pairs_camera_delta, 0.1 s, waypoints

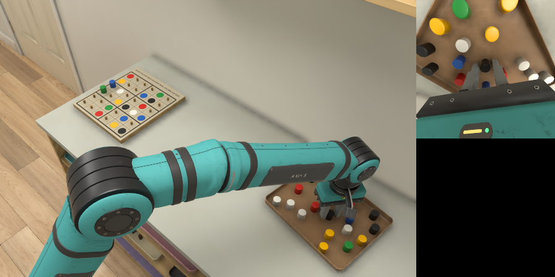R 332 203 993, 0 69 73, -99 11 -10, 30. Camera 886, 0 -69 -73

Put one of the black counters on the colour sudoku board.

position x=+0 y=+0 z=+0 grip=-18
